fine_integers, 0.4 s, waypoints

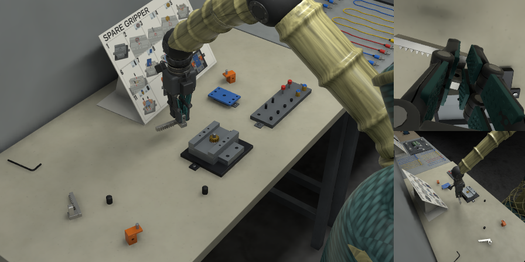R 848 -284 96, 1 0 -100, -29 -96 0, 11. Base. Camera -110 747 1164, 51 -59 -63, -75 -66 0
84796,-28357,9558,31077,-4528,118,1133,0,0,0

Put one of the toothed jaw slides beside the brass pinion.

77499,-34300,11452,31423,-124,-38,6,-2,1,-1
